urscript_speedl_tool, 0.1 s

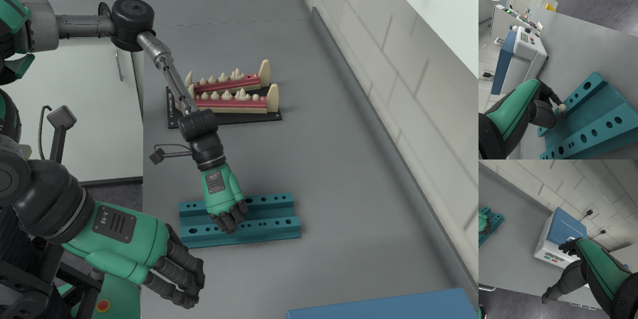R -100 477 275, 0 100 0, 100 0 -4, 96, tips 15 -12 123, 21 106 124, 4 106 125, -13 107 122, -28 104 102. L 1 756 559, 34 94 4, -13 1 99, 5, tips 15 -32 125, 15 -62 126, 7 -43 74, -10 -40 66, -21 -39 59. Camera 800, 2 71 70, 100 -3 0

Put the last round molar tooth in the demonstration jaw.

speedl(in_tool([0.000, 0.000, 0.000, 0.00, 0.00, 0.00]), a=5) # right
rq_move(0) # right
set_thumb([0.000, 0.000, 0.000]) # right
set_index([0.000, 0.000, 0.000]) # right
set_middle([0.000, 0.000, 0.000]) # right
set_ring([0.000, 0.000, 0.000]) # right
set_little([0.000, 0.000, 0.000]) # right
speedl(in_tool([-0.011, -0.001, -0.027, 0.00, 0.00, 0.00]), a=5) # left
rq_move(255) # left
set_thumb([0.001, -0.011, -0.003]) # left
set_index([0.000, 0.022, -0.004]) # left
set_middle([0.000, 0.000, 0.000]) # left
set_ring([0.000, 0.000, 0.000]) # left
set_little([0.000, 0.000, 0.000]) # left
